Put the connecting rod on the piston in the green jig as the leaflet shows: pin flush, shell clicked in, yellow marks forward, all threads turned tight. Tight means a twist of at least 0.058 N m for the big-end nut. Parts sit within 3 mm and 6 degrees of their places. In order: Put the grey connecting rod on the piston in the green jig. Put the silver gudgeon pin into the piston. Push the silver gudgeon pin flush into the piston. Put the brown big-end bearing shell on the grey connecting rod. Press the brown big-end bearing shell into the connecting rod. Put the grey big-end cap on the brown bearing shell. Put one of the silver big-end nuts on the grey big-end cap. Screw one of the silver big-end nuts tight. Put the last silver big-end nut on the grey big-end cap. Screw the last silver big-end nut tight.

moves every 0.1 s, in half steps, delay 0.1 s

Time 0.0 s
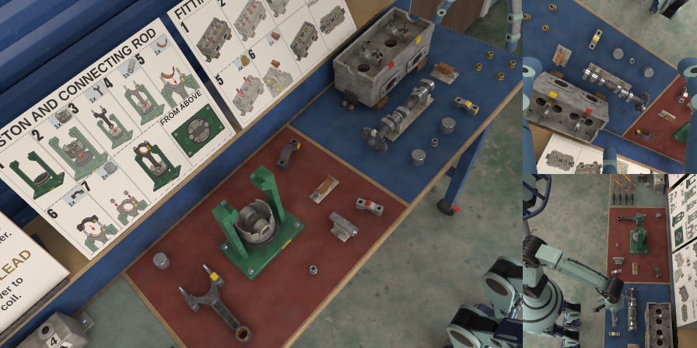C557 R582642415500600500430499428142t500418647i571541647m429541647e617559338

hold
B500501500
B499503500
B498506500
B497510500
B496513499
B495517499
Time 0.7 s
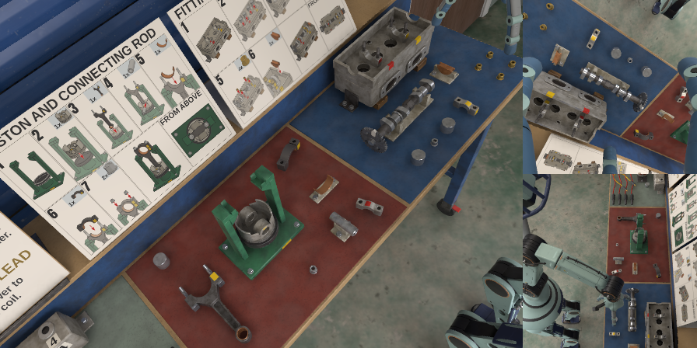C557 R581642412499600500430499428142t500418647i571541647m429541647e616559334

B494520499
B493522500
B492524499
B491527499
B490529499
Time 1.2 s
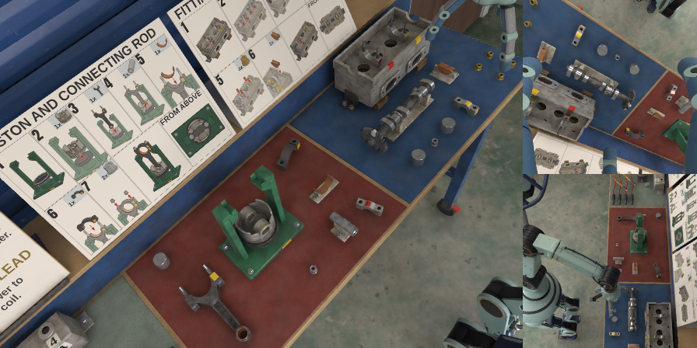C557 R575642402499600500430499429142t500418647i571541647m429541647e610559323

B490531499
B490533499
B489535499
B488536499
B488537499
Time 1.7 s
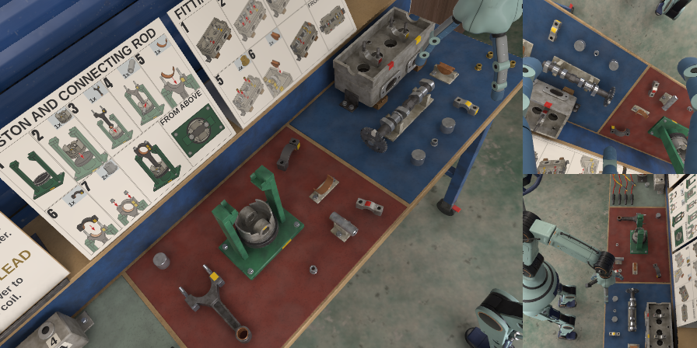C557 R567642385500600500430499429142t500418647i571541647m429541647e601559305

B488538498
B488539498
B488539499
B488539499
B487539499
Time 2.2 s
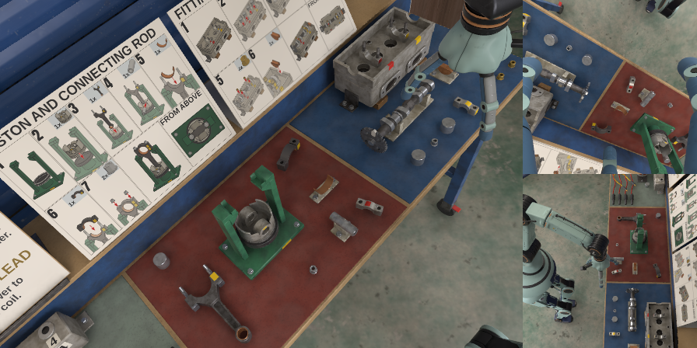C557 R557642365500600500429499429142t500418647i571541647m429541647e591559285

B488537499
B488537499
B489536498
B489535498
B489533499
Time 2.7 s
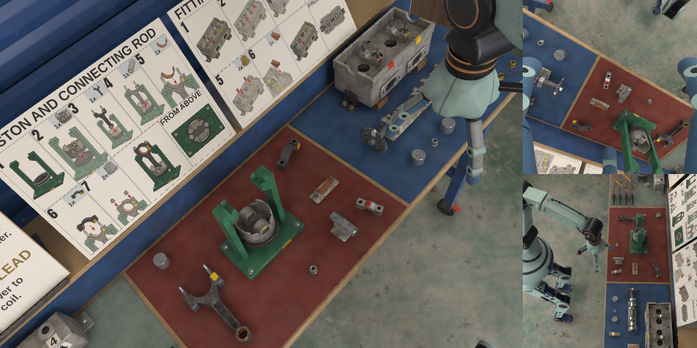C557 R548642346500600500429500430142t500418647i571541647m429541647e581559267

B490532499
B491529499
B492526499
B492524499
B493522499
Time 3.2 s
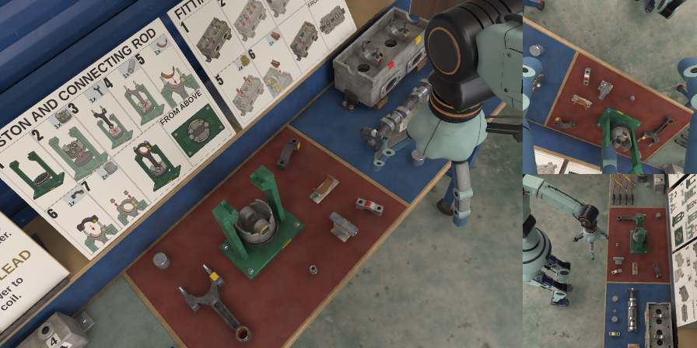C557 R540642331500600500429500430142t500418647i571541647m429541647e573559252

B494519500
B495516500
B496513500
B497510499
B498507499
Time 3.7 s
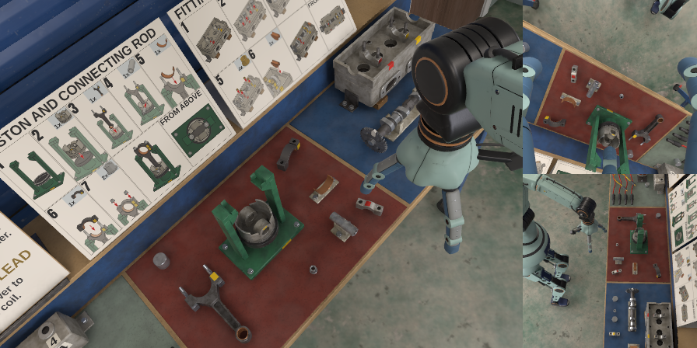C557 R536642323500600500429500430142t500418647i571541647m429541647e569559245

hold
hold
hold
hold
hold
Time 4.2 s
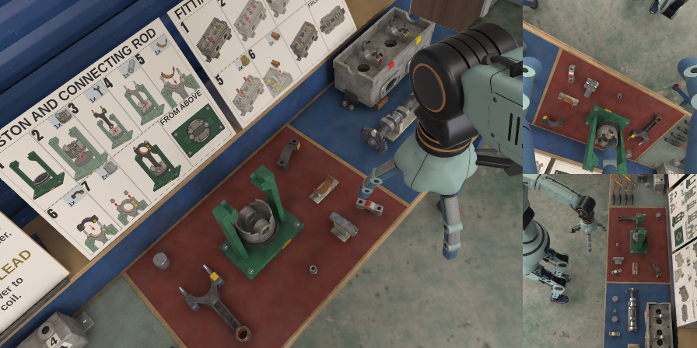C557 R536642322500600500428499430142t500418647i571541647m429541647e569559244

hold
hold
R497502500500502500500t500501500i499500500m501500500
R481510498500514500500t500512500i490494500m510494500
R461522495498530499500
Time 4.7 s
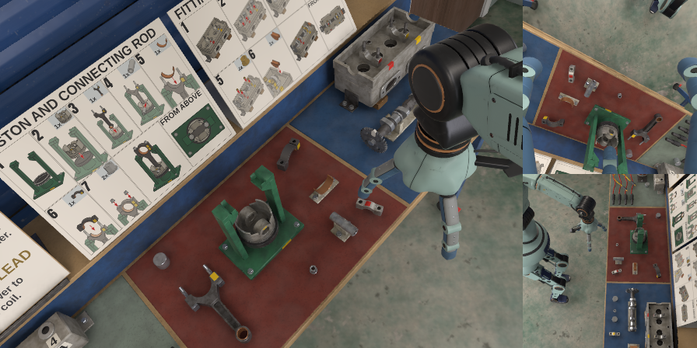C557 R534643322500600500425499434141t500421647i568539647m432539647e568560245

R433538492500550497500t500511499i491495499m509495499
R410552490500566497500t500507499i491495499m509495499
R398558488501574498500t500506500i490495500m510495500
R398560488502578497500t500505500i490494500m510494500
R397560487504578498500t500506500i489494500m511494500
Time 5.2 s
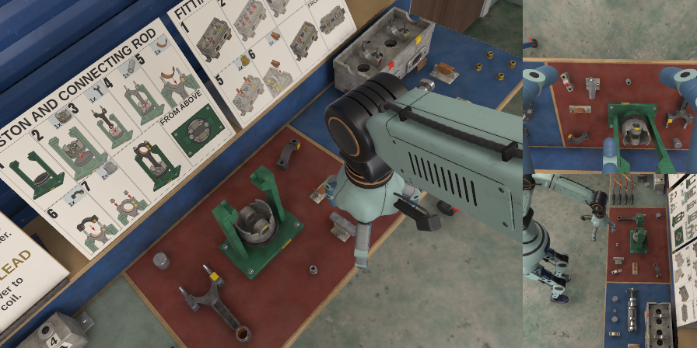C557 R510656319503600499401503489107t500436647i552530647m448530647e558565254

R400558487503578500500t500507500i490494500m510494500
R398558486503580500500t500508500i490494500m510494500
R397560487504580501500t500508500i490494500m510494500
R397560487504578501500t500509500i490494500m510494500
R398560486504580501500t500509500i490494500m510494500
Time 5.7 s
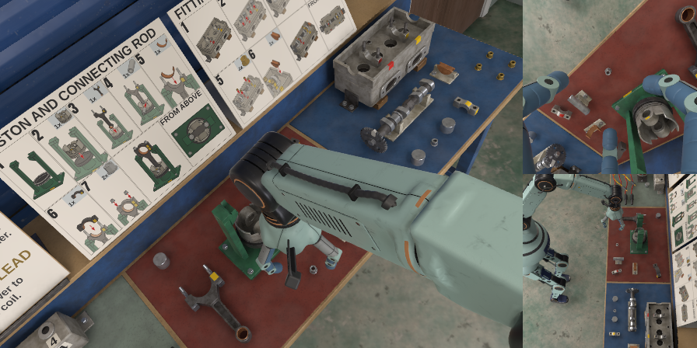C557 R480674315506600499424505565073t500449646i536521647m464521647e540576264

R400560487507580500500t500510500i490494500m510494500
R398562486509580502500t500512500i496497500m504497500
R398562486509580502500t500512500i496498500m504498500
R398560486508580503500t500511500m502499500
R398560486509580504500t500505499i489494497m510494497
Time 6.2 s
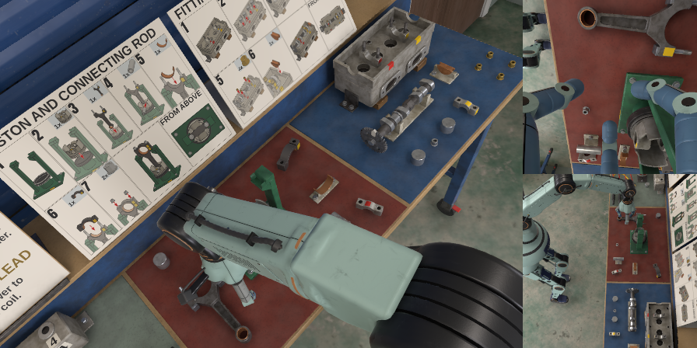C557 R455689312507600501482500598051t500465647i528516647m472516647e520595268

R405558486511576506500t500504500i499499500m501499500
R428546489508560506500t500506499i492495498m508496498
R450532493506542505500t500502500i504502501m497502501
R474514498505522504500m497502501
Rt500498501
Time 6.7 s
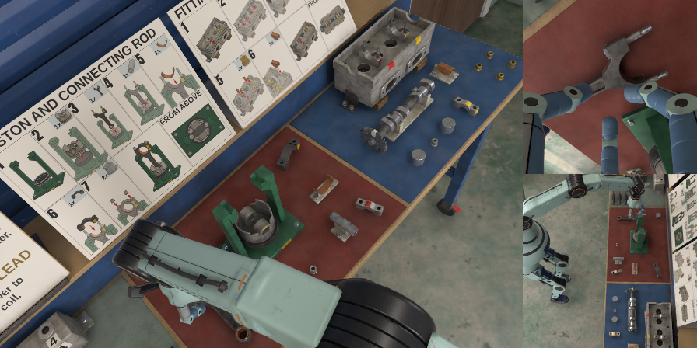C557 R438700310506600505531493595042t500470646i525514646m475514646e508612268

R500500500
R502500501499500502500
hold
hold
R500508500
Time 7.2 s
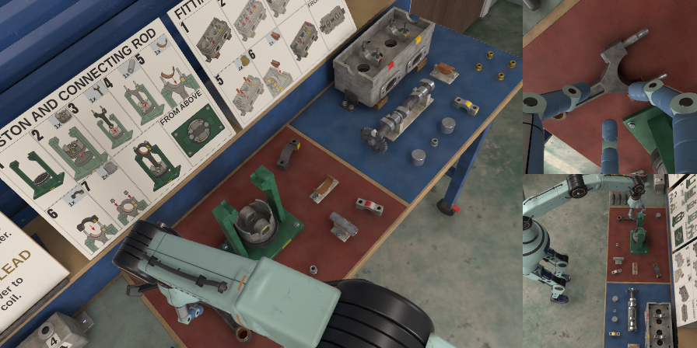C557 R438700310505600505531494595046t500469647i527515646m473516647e508612268

R499516502
R500526503
R501534506
R501538506
R499536504
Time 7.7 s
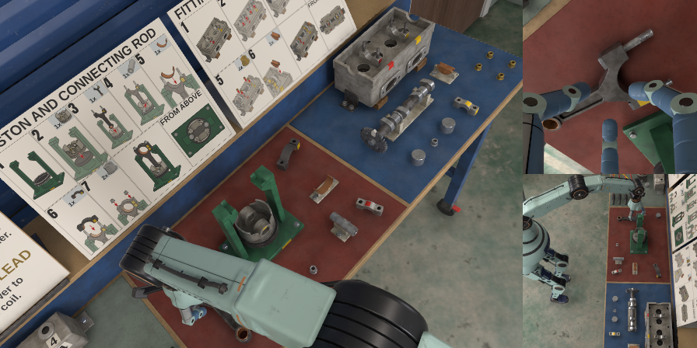C557 R438707311505600505531494595046t500469647i527515646m473516647e507616269

R500530503
R500522503
hold
hold
R501500498
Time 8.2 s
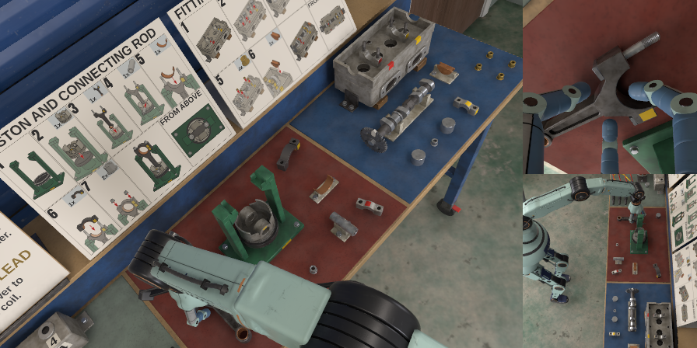C557 R438712311505600505531494595046t500469647i527515646m473516647e506618270

hold
Rt500506500i496498500m504497500
hold
Rt500506500m504497500
Rt500506500i496498500m505498500
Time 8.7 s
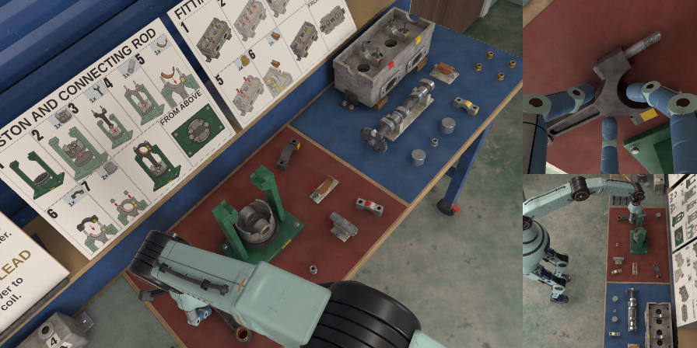C557 R438712311505600505531494595037t500474647i524514646m477513647e506618269

Rt500505500i496498500m505498500
Rt500506500m505498500
Rt500500499i496498500m504497500
Ri496498500m504497500
Rt500499499i496498500m500500499
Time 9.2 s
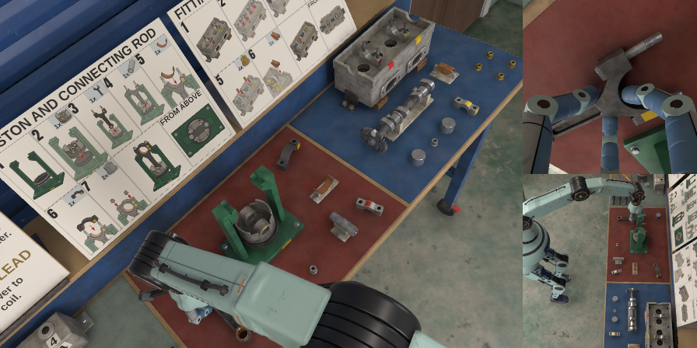C557 R438712311505600505531494595027t500477647i519511646m482510647e506618269

Ri496498500m500500499
Rt500505499i495497498m507496497
Rt500513495i485491492m518490492
Rt500519491i478487485m525486485
hold
Ri478488486
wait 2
R500482500
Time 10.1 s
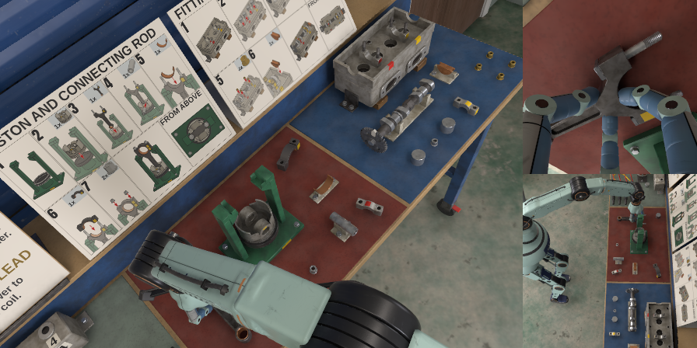C557 R438712311505600505531494595023t500479646i516509646m484510646e506618270

R503462500502500501500
R516434495506496512500t500518491i477488486m525486484
R536414489511492526500t500521489i474486483m527484481
R550412483515490539500t500523487i472485480m530482478
R560426477519490547500t500524487i471484479m531482477
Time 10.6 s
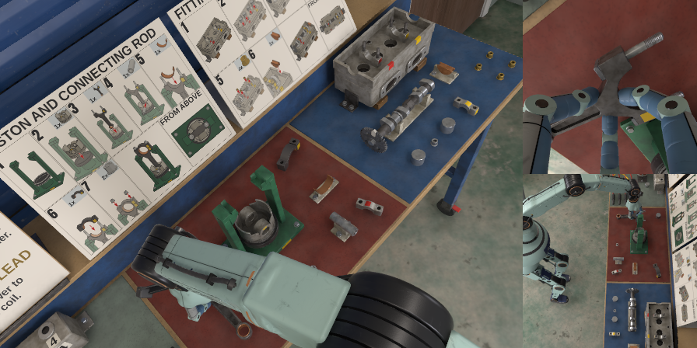C557 R442697310491599511528492596022t500479646i516509645m484509646e520592264

R567434478524490551500
R574430488532492557500
R574426505541496561500
R567428531548502559500
R556430555553510555500
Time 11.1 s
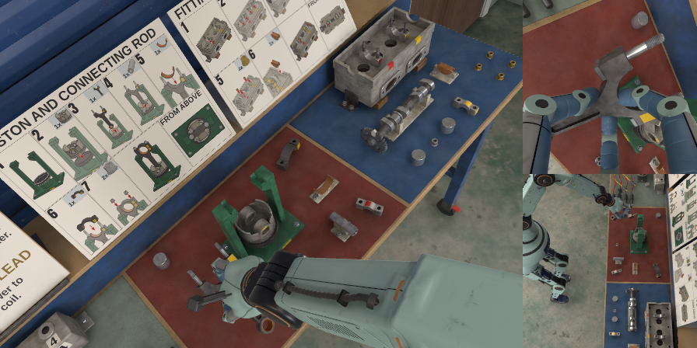C557 R460677309442572537530476592022t500479646i515509645m483509646e547568252

R551430576559516552500
R542438584561520549500i472485480m532483476
R530456583562520547500
R516478572556516542500
R504496551543512533500
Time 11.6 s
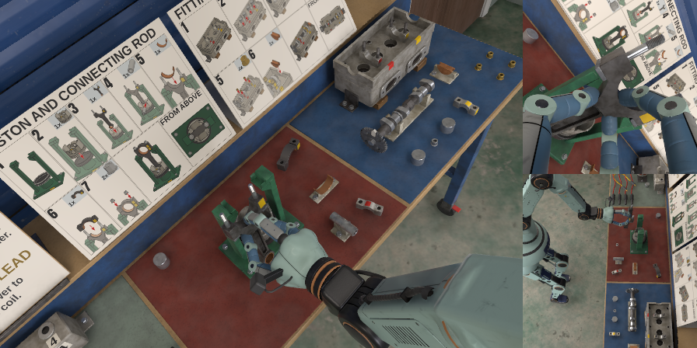C557 R471660332431505572561451562022t500479646i515509645m483509646e540576264

R500504530529508522500
R499502512516504512500
hold
hold
R500500500
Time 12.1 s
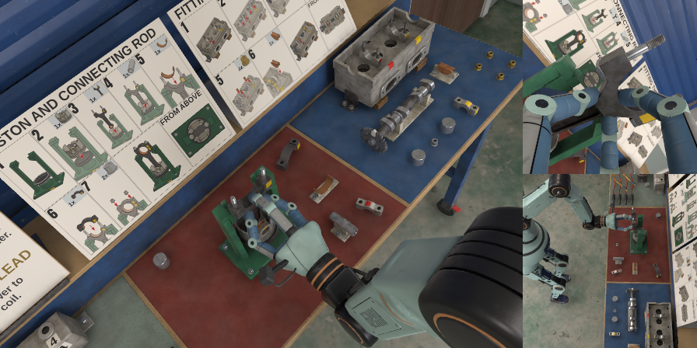C557 R472660336434488574568450553022t500479646i515509645m483509646e534585271

R500500503
R500500510500502503500
R497500518500504503500
R490502520
R488502516i473484481m533483476
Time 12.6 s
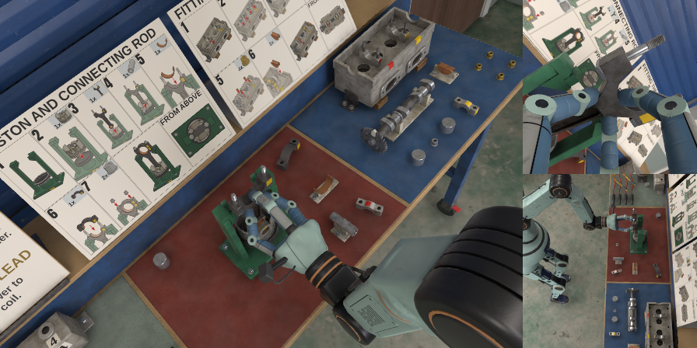C557 R471660339436487575570450551022t500479646i515509645m483509646e533586272

R490504510
R494506505
R496508502
R499508502
R500508500
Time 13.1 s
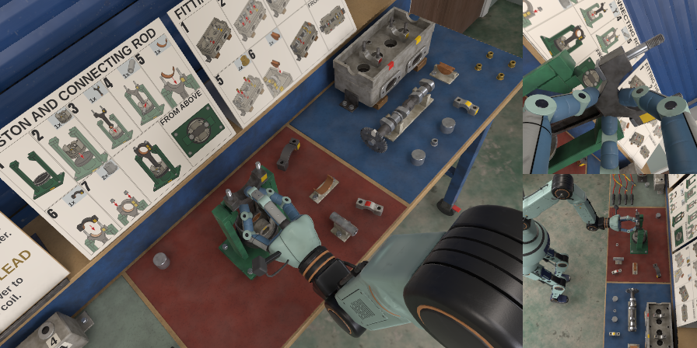C557 R469663341436487575570450551022t500479646i515509645m483509646e531589274

R500508500
R500508500
R500506500
R500502500
R500500500
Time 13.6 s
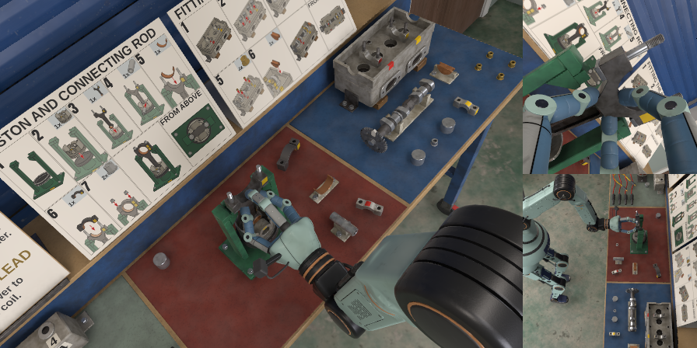C557 R469665341436487575570450551022t500479646i515509645m483509646e530590275

Rt500524486i473485481m534484475
hold
R500500500
R500504500499500502500
R500506500
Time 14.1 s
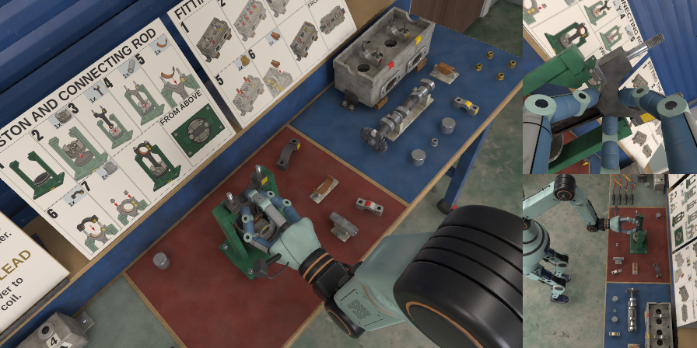C557 R469666341436487575570451552022t500480645i515509645m484510646e530591275

R499508502498500499500
R498506503495500496500
R496502505494500495500
R494500505493500492500
R492498507492500491500
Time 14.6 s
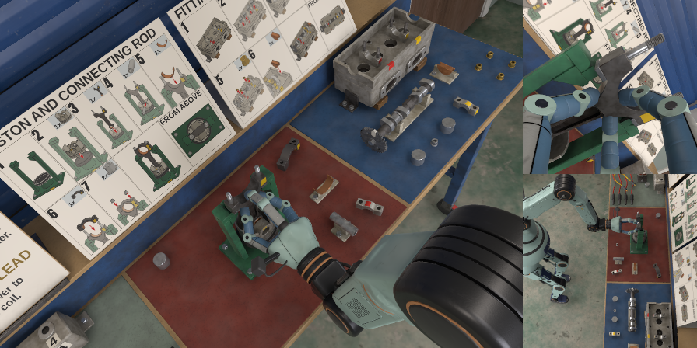C557 R468668342435493576568450554022t500480645i515509645m484510646e530590274

R492496507492500491500
R495498506493500492500
R496500505
R498502503497500498500
R499504502
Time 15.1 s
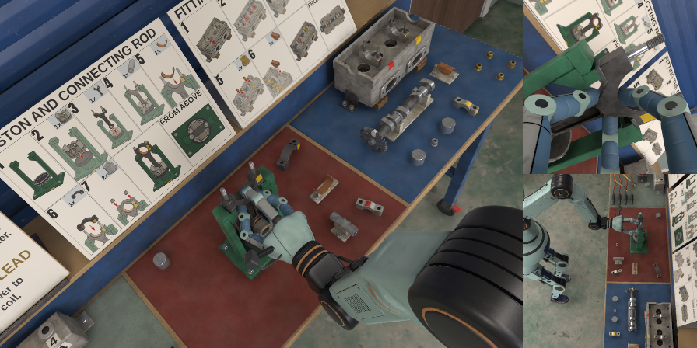C557 R466668344435501576566450557022t500480645i515509645m484510646e532587273

R500508500
R501512498
R501512498
R501508498t500523487m534482474
hold
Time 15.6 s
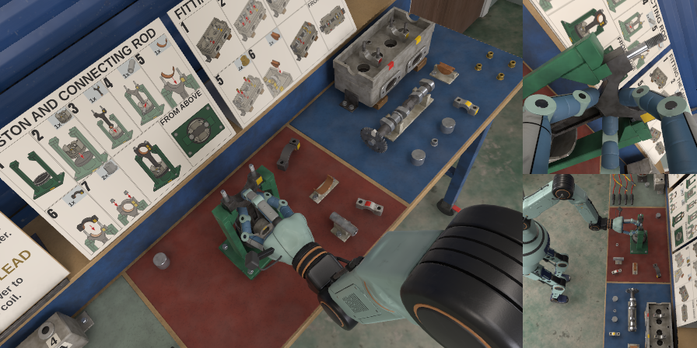C557 R466671344435501576566450557022t500480645i515509645m484510646e531589274

hold
R501502498t500515493i482491490m522489486
R502502497t500503499i497498499m504498499
Rt500498500i501501500m499501500
Rt500496500i503501500m497502500
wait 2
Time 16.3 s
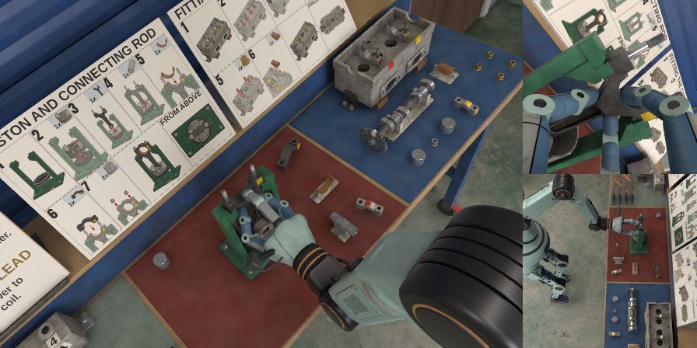C557 R466671343435501576566450557028t500477645i519511646m481511646e531589274

R510500490t500501500m499500500
R523500480
R540504470498500499500
R557514465498498496500t500499500i502502500m497501500
R573528473495498494500t500498501i503502500
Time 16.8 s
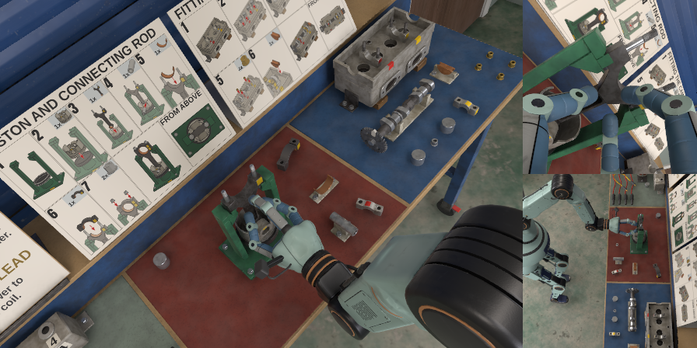C557 R473672338435503576565450557029t500477645i519511646m480512646e533587273

R588544486492496491500t500497501
R596556495488496489500
R600560497487496488500
R598560499487496488500
R600562500487498488500
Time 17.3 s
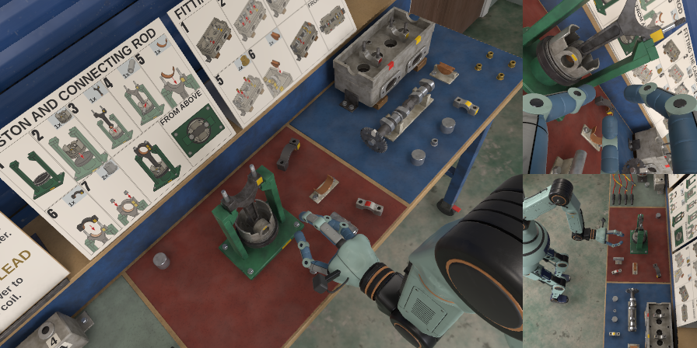C557 R498685334433516573558450564035t500474646i522513646m478513646e543589284

R596564502487498488500
R588564503488496489500
R568554506490496493500
R542538507494498495500
R519520504495498496500
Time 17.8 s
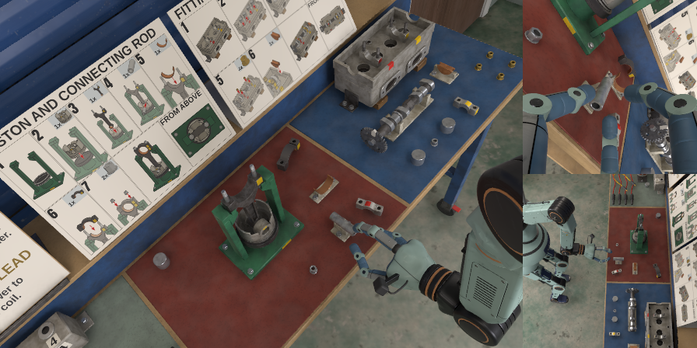C557 R520702335433529568552452571035t500474646i522513646m478513646e556597298

hold
R500500500500500500500
hold
hold
R495502506
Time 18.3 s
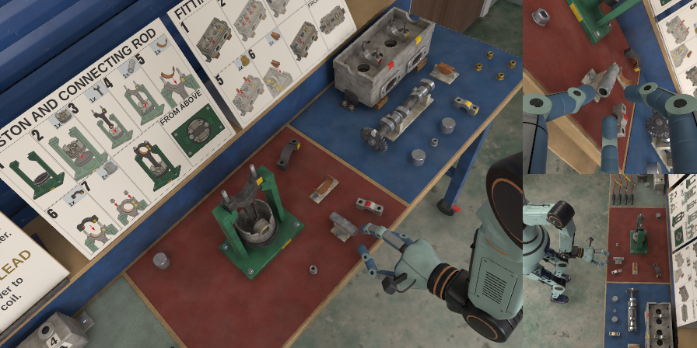C557 R522703335433531568551452572035t500474646i522513646m478513646e557597298

R490506510
R484512515
R479516522
R478518523
R480516523
